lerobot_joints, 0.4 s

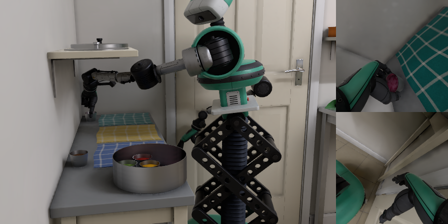R joints -47 12 5 122 17 -41 -11, 193 -256 603, -16 -4 -99, 97 17 -17, 96, tips 15 -12 123, 21 106 124, 4 106 125, -13 107 122, -28 104 102. L joints 79 -2 -64 35 78 -56 -48, 661 -70 856, 14 6 -99, -31 95 1, 32, tips 15 -14 124, 15 -79 126, 6 -44 67, -10 -40 59, -21 -40 54. Torso joints 237. Base. Camera 28 1522 1211, 15 -97 -21, -99 -15 -2
{"right_j1.pos": -46.8, "right_j2.pos": 12.0, "right_j3.pos": 5.4, "right_j4.pos": 121.6, "right_j5.pos": 17.5, "right_j6.pos": -40.6, "right_j7.pos": -11.3, "right_grip.pos": 100, "right_thumb_x.pos": 15.0, "right_thumb_y.pos": -12.1, "right_thumb_z.pos": 123.1, "right_index_x.pos": 21.1, "right_index_y.pos": 105.7, "right_index_z.pos": 124.2, "right_middle_x.pos": 4.0, "right_middle_y.pos": 106.3, "right_middle_z.pos": 125.3, "right_ring_x.pos": -12.5, "right_ring_y.pos": 106.7, "right_ring_z.pos": 121.6, "right_little_x.pos": -28.1, "right_little_y.pos": 104.4, "right_little_z.pos": 102.2, "left_j1.pos": 79.0, "left_j2.pos": -2.3, "left_j3.pos": -64.5, "left_j4.pos": 35.0, "left_j5.pos": 77.7, "left_j6.pos": -56.2, "left_j7.pos": -47.9, "left_grip.pos": 34, "left_thumb_x.pos": 14.9, "left_thumb_y.pos": -14.3, "left_thumb_z.pos": 124.5, "left_index_x.pos": 15.4, "left_index_y.pos": -79.4, "left_index_z.pos": 125.7, "left_middle_x.pos": 6.3, "left_middle_y.pos": -43.7, "left_middle_z.pos": 66.9, "left_ring_x.pos": -9.8, "left_ring_y.pos": -40.4, "left_ring_z.pos": 59.1, "left_little_x.pos": -21.3, "left_little_y.pos": -40.1, "left_little_z.pos": 53.7, "t1.pos": 237.3, "forward.pos": 0.0, "left.pos": 0.0, "turn_left.pos": 0.0}

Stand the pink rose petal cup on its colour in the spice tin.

{"right_j1.pos": -46.8, "right_j2.pos": 12.0, "right_j3.pos": 5.4, "right_j4.pos": 121.7, "right_j5.pos": 17.4, "right_j6.pos": -40.6, "right_j7.pos": -11.3, "right_grip.pos": 100, "right_thumb_x.pos": 14.9, "right_thumb_y.pos": -12.0, "right_thumb_z.pos": 123.1, "right_index_x.pos": 21.1, "right_index_y.pos": 105.6, "right_index_z.pos": 124.3, "right_middle_x.pos": 3.9, "right_middle_y.pos": 106.3, "right_middle_z.pos": 125.3, "right_ring_x.pos": -12.6, "right_ring_y.pos": 106.7, "right_ring_z.pos": 121.6, "right_little_x.pos": -28.2, "right_little_y.pos": 104.3, "right_little_z.pos": 102.2, "left_j1.pos": 77.5, "left_j2.pos": 4.5, "left_j3.pos": -66.0, "left_j4.pos": 50.1, "left_j5.pos": 74.5, "left_j6.pos": -58.4, "left_j7.pos": -37.7, "left_grip.pos": 18, "left_thumb_x.pos": 15.6, "left_thumb_y.pos": -25.5, "left_thumb_z.pos": 123.4, "left_index_x.pos": 16.1, "left_index_y.pos": -68.6, "left_index_z.pos": 124.8, "left_middle_x.pos": 6.3, "left_middle_y.pos": -43.7, "left_middle_z.pos": 63.4, "left_ring_x.pos": -9.8, "left_ring_y.pos": -41.5, "left_ring_z.pos": 57.0, "left_little_x.pos": -21.3, "left_little_y.pos": -41.3, "left_little_z.pos": 51.4, "t1.pos": 237.3, "forward.pos": 0.0, "left.pos": -0.1, "turn_left.pos": 0.0}
